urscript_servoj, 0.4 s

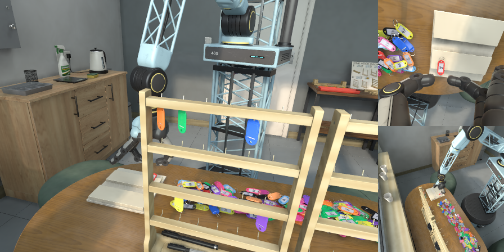R joints -3 58 -4 102 10 21 59, 701 0 818, -1 0 -100, 38 -92 -1, 26, tips 0 -26 158, 30 122 159, 0 23 160, -30 125 157. Torso joints 647. Camera 1211 454 1227, -79 -49 -37, -54 84 4
servoj([-0.0534, 1.0169, -0.0708, 1.7803, 0.1820, 0.3603, 1.0221])
rq_move(211)
set_thumb([0.000, -0.026, 0.158])
set_index([0.030, 0.122, 0.159])
set_middle([0.000, 0.023, 0.160])
set_ring([-0.030, 0.125, 0.157])
set_torso([0.647])

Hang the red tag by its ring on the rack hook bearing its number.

servoj([-0.0503, 1.0489, -0.0672, 1.7655, 0.1850, 0.3420, 1.0191])
set_index([0.030, 0.125, 0.157])
set_middle([0.000, 0.024, 0.160])
